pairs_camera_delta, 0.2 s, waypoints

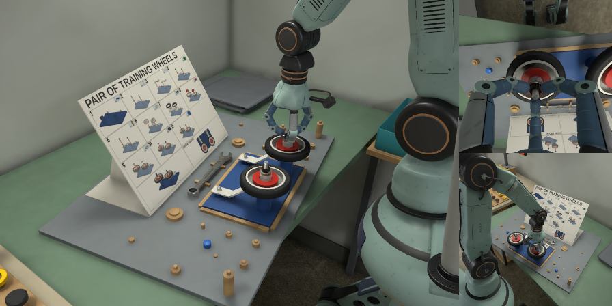R 147 -41 1026, -1 85 53, -87 26 -43, 22, tips 0 -19 132, 16 9 132, -17 10 133. Base. Camera 644, 0 -85 -53

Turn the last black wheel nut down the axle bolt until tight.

position x=+0 y=+0 z=+0 rotation rx=+0.3 ry=-22.7 rz=-14.3 grip=-2 thumb thumb_x=+0 thumb_y=+3 thumb_z=+0 index index_x=-2 index_y=-1 index_z=+1 middle middle_x=+3 middle_y=-2 middle_z=+0 | base forward=+0 left=+0 turn_left=+0.0
